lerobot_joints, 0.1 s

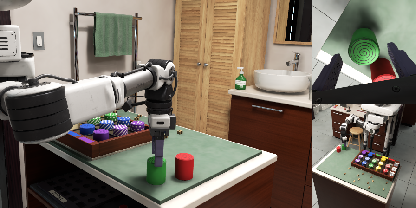R joints 108 95 -81 125 99 -95 58, 513 -277 87, 0 0 -100, 64 76 0, 76. Torso joints 620. Base. Camera -63 -834 405, 70 69 -22, 71 -71 3
{"j1.pos": 108.3, "j2.pos": 94.8, "j3.pos": -81.0, "j4.pos": 125.0, "j5.pos": 99.2, "j6.pos": -94.5, "j7.pos": 57.6, "grip.pos": 69, "t1.pos": 620.0, "forward.pos": 0.0, "left.pos": 0.0, "turn_left.pos": 0.0}

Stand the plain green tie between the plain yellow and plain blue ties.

{"j1.pos": 108.4, "j2.pos": 93.6, "j3.pos": -82.7, "j4.pos": 125.5, "j5.pos": 97.2, "j6.pos": -93.7, "j7.pos": 57.7, "grip.pos": 69, "t1.pos": 620.1, "forward.pos": -0.1, "left.pos": -0.2, "turn_left.pos": 0.0}
